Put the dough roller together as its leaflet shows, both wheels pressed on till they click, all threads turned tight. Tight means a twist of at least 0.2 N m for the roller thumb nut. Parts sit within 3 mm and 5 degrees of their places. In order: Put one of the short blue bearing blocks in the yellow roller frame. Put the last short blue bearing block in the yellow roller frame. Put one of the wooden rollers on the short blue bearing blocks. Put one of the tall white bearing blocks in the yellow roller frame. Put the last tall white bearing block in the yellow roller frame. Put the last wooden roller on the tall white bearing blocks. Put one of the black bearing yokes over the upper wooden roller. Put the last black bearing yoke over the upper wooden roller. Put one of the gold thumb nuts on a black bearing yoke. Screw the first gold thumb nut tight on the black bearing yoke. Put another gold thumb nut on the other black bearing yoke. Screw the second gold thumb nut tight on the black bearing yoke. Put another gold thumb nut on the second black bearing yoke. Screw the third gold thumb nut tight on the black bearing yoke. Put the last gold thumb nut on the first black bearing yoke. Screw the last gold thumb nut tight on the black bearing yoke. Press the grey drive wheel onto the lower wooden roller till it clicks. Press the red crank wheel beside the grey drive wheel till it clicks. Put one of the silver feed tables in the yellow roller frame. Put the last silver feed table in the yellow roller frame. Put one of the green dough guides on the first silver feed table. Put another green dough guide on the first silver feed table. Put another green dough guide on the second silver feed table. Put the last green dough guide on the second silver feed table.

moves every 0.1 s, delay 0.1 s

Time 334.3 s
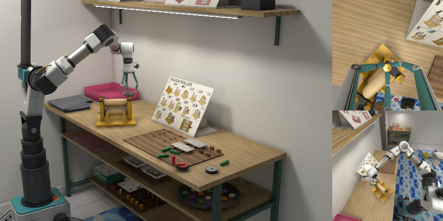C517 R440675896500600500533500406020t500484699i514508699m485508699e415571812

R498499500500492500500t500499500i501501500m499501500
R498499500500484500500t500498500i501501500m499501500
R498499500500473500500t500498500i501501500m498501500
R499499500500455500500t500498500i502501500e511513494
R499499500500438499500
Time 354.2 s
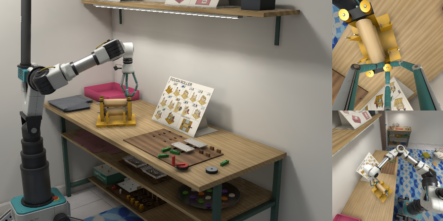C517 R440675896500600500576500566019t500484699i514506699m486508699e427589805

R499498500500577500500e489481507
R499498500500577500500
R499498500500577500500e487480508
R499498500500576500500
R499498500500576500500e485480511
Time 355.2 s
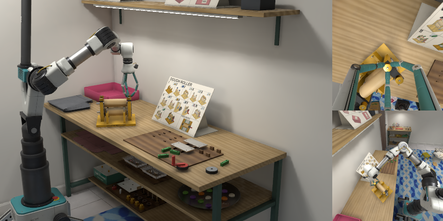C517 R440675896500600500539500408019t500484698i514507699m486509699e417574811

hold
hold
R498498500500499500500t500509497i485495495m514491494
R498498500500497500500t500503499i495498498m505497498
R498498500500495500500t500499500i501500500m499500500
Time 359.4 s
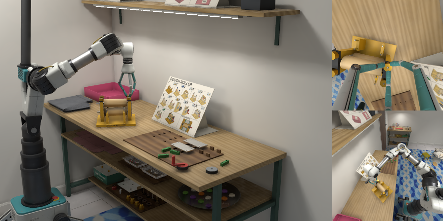C517 R439675896500600500597500475018t500485698i515505699m488510699e423582807

R499499500500516499500i461489483m531473482
R499499500500512500500
R499499501500508500500i462487482m529472482
R499499501500506500500
Rm528470482
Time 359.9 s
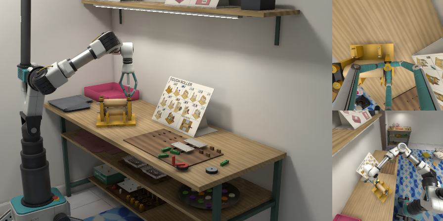C517 R440675895500600500589500454018t500485698i514507699m489511699e422580808

hold
hold
Ri462487482m527469482
hold
hold
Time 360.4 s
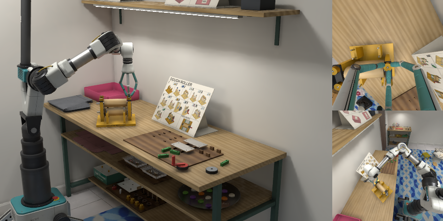C517 R440675895500600500588500452018t500485698i514508699m489510699e422580808

R499498501t500514496i480493493m515485493
Rt500501500i500499500m501500500
Rt500499500i501500500m499500500
Rt500499500i501501500m499500500
Rt500499499i501501499m499500499
Rt500498499i502502499m498500499
Rt500493500i505503500m492502500
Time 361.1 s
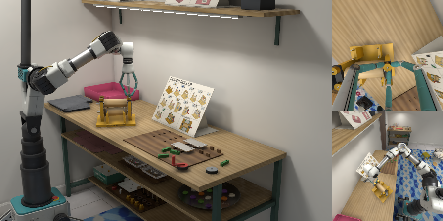C517 R440675896500600500587500451023t500482699i516509699m487512699e422580808

Rt500492501i505503501m491502500
Rt500495501m494501501
Ri502501501
Ri501501500m500499500
Rm500499500
R498500500
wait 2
R498491500
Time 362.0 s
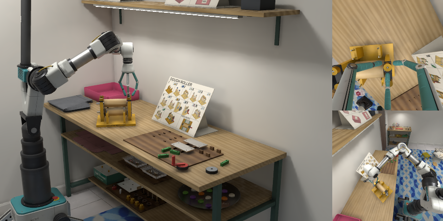C517 R440675896500600500587500452038t500474699i522512699m478513700e422580808

R499483500
R499473500
R498471500
R498477500
hold
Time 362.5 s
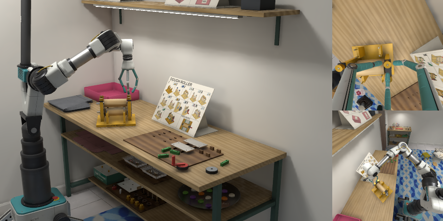C517 R440669896500600500587500452038t500474699i522513699m478513700e421578807

hold
hold
hold
hold
B501494502
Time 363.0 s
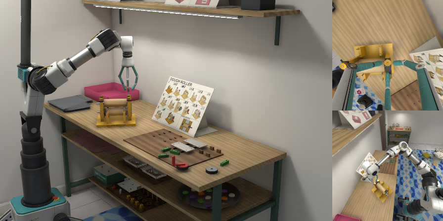C517 R440665895500600500587500452038t500474699i522513699m478513700e420577807

B503482505
B505468508
B506456510
B507446512
B509441514
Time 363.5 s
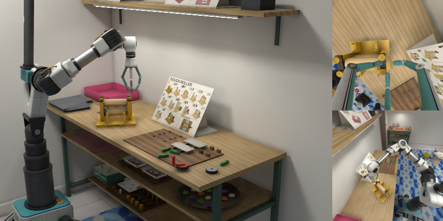C517 R447665888500600499589499454038t500474699i522513699m478513700e429577799

B510439515
B510440515
B509443515
B508449513
B506457510
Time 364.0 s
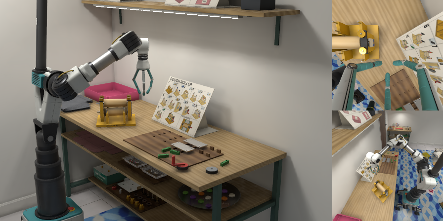C517 R466665870500600500591500459038t500474699i522513699m478513700e452577782

B505468508
B503481505
hold
hold
hold
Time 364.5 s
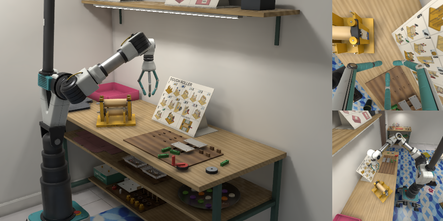C517 R472665865500600500592500461038t500474699i522513699m478513700e462577776

hold
hold
hold
hold
hold
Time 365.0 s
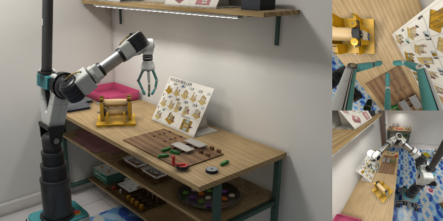C517 R472665865500600500592500461038t500474699i522513699m478513700e462577775

hold
hold
R499494499t500496500i504502500m496502500
R501489495t500490500i509505500m491505500
R506491485500498500500t500486500i512507500m488507500
R512497471500495500500t500490500
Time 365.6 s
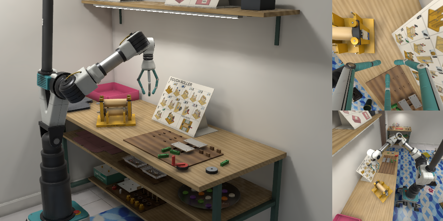C517 R473663864500600500592500461052t500467699i528516699m472516700e462576774

R521506454500490499500e515505456
R528512439500486499500e518508443
R532516429500483499500e518512434
R533517425499480499500e517518430
R534519423499478499500e514522428
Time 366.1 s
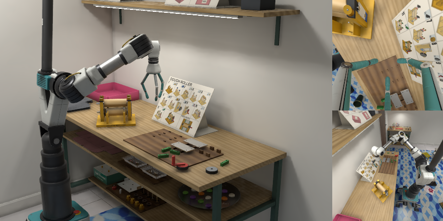C517 R482667844501600501597499476066t500460699i534520699m466520700e467577757

R535519423499475499500e510525428
R535519422499474499500e506528428
R534519422499472499500e502532428
R534519422500471498500e499538429
R534519422500470498500e496546429
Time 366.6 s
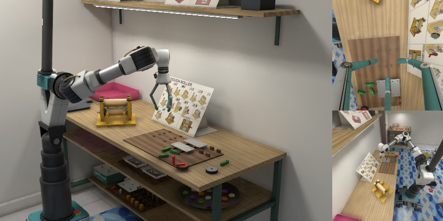C517 R497674813502600501599498510066t500460699i534520699m466520700e471587728

R535518422500469498500e492547433
R535519422499469498500
R536518422500469498500
R535519422500469498500
R535519422500468498500
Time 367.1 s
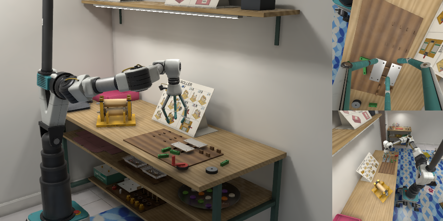C517 R512682783504600503587495550066t500460699i534520699m466520700e467604701

R535519422500468498500
R535518421500469498500
R535519421500470498500
R535519421500471499500
R535519421500472499500
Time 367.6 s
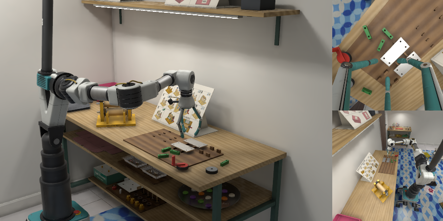C517 R526689752503600506559493581066t500460699i534520699m466520700e458618684

R536518421500473499500
R536518422500475498500
R536518422500477498500
R535518423500479499500
R532516430500483499500
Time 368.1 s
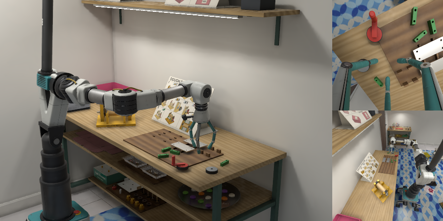C517 R541697721501600509528491596066t500460699i534520699m466520700e454624679

R527515440500486499500
R518516457
R510517473499494499500
R504514487
R501508495499499499500
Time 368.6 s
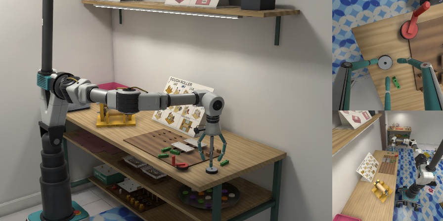C517 R550704702500600509512491599066t500460699i534520699m466520700e457624682

R499503499
hold
hold
hold
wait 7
R498505501
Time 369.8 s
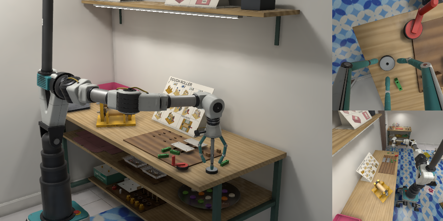C517 R551706701501600509512491599066t500460699i534520699m466520700e458624682

R497513501
R497520501
R497521500500500499500
R498516501
hold
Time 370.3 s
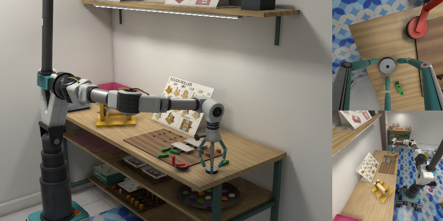C517 R550712701501600509512491599066t500460699i534520699m466520700e458625683

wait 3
R498499500
hold
hold
Rt500505500i496498500m504497500
hold
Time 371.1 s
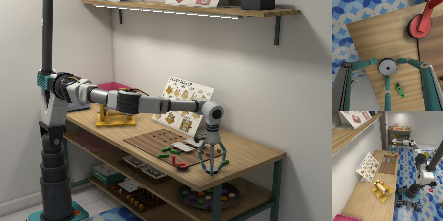C517 R551713701502600509512491599066t500460699i534520699m466520700e458625682

Ri496498500m504497500
Rt500505500i496498500m505498500
Ri496498500m505498500
Rt500505500i496498500m505498500
Rt500505499i493496498m507496498
Rt500515496i480488494m520488494
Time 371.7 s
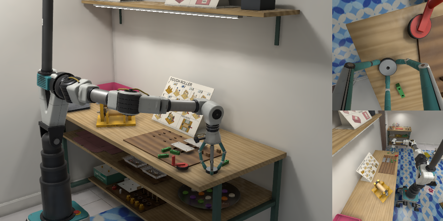C517 R551713701502600509512491599053t500468700i529517700m472517700e458625682

Rt500525492i467481488m532481487
Rt500527491i465479487m535479486
Rt500526492
hold
hold
R498493500
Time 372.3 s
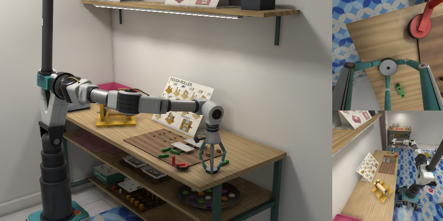C517 R551714701502600509512491599050t500470698i528517699m473516699e458625682

R498487500
R498479500
R497476501
R497480501
hold
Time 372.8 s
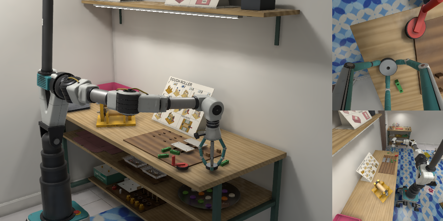C517 R551708701502600509512491599050t500470698i528517699m473516699e457625682

R498494500
hold
hold
hold
R498494500
R498489500
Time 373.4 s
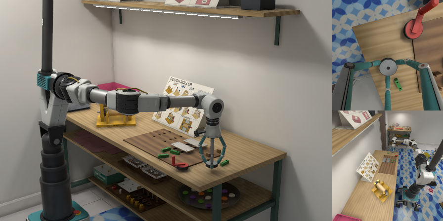C517 R550706701502600509512491599050t500470698i528517699m473516699e457624682

R498480500
R498474501
R498474501
R498478501
R498485500
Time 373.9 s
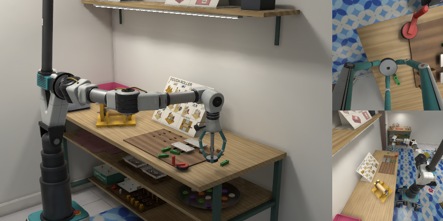C517 R550698701502600509512491599050t500470698i528517699m473516699e457624681

hold
hold
hold
hold
Rt500525493i465478486m534480487
B499503500
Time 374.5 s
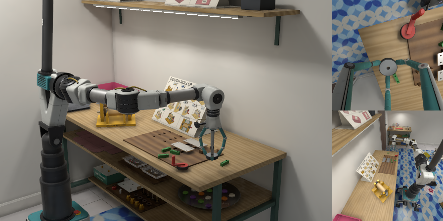C517 R551696701502600509512491599050t500470698i528517699m473516699e457623681

B497510499
B494519498
R495496503 B491527498
B489535497
B488541496
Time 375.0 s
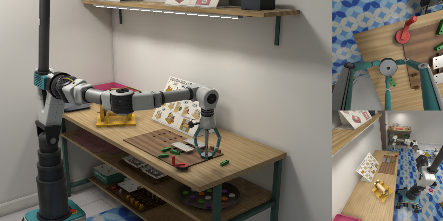C517 R543696705501600509513491599050t500470698i528517699m473516699e450623685

B486546496
B483551496
B482556495
B481561495
B480564494
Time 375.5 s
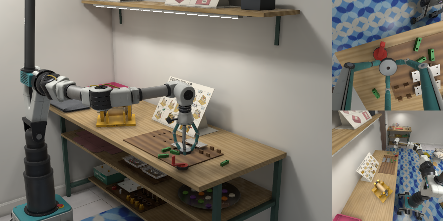C517 R518696718502600509514491599050t500470698i528517699m473516699e426623698

B479566494
B479567494
B479568494
B479568494
B479567494
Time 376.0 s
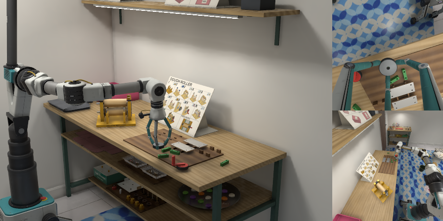C517 R485696737502600509516491598050t500470698i528517699m473516699e393623719

B480564495
B481560495
B482556495
B484552496
B486547496
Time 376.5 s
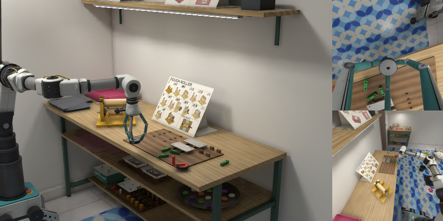C517 R456696754502600509518491598049t500470698i528517699m474515699e364623739

Ri466476486m533482487 B487540496
Ri468474486m532484488 B489534497
B492526498
B494519498
B496511499
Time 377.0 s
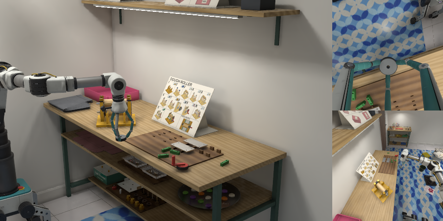C517 R439696764502600508519491598049t500470698i528519699m476515698e346623751

Ri467473486
hold
B500501500
B500503500
B499504500
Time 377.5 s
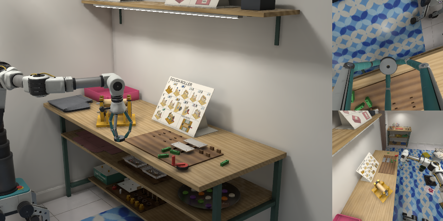C517 R438697764502600509520491598049t500469698i529517699m477515698e343623753

B499505499
B498505499
Rm529483489 B498505500
B498506500
B498507499
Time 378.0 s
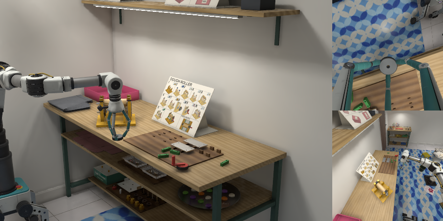C517 R435696767502600509520491598049t500469698i529517699m477515698e340623754

B498508499
Rt501526493i466473486m528483490 B497508499
B497509499
B497509500
B497510499
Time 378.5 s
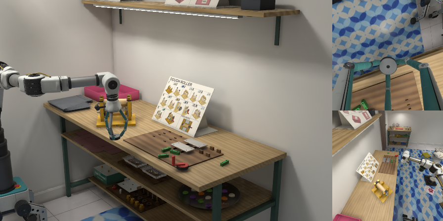C517 R431696769502600509520491598049t500469698i529517699m477515698e337623757

Rt501526493m527484490 B497510499
B497510499
B497510499
B497510499
Rt501526493m526484491 B497510499
